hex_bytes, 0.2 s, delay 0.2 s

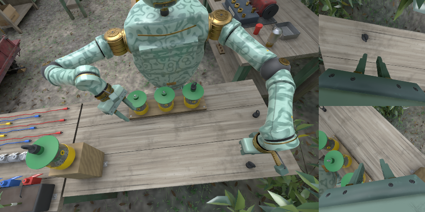R -191 522 279, 43 88 -20, -43 0 -90, 46. L 283 644 136, 0 100 0, -100 0 -1, 28. Base. Camera 1581, -11 86 50, 99 12 0

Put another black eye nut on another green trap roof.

8008008008008008009588657BA86080A80A632BEC800800800
